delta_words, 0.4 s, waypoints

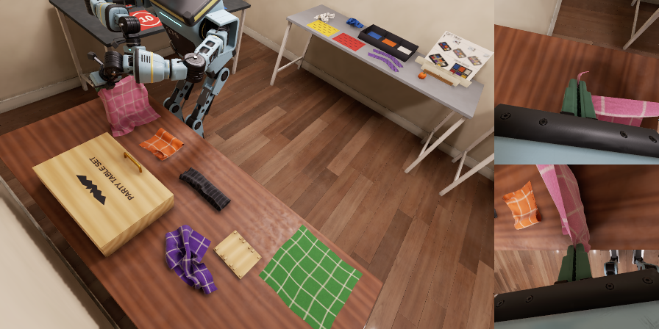R -383 813 1166, 18 92 -36, -75 36 56, 2. L -510 806 995, -52 82 25, 60 15 78, 2. Base. Camera 1005, 15 76 63, 98 -19 0

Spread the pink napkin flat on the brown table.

R left 22 down 24 away 18 close 1 L left 22 down 24 away 18 tipnear 1 ccw 2 tipright 3 close 2 B500500500
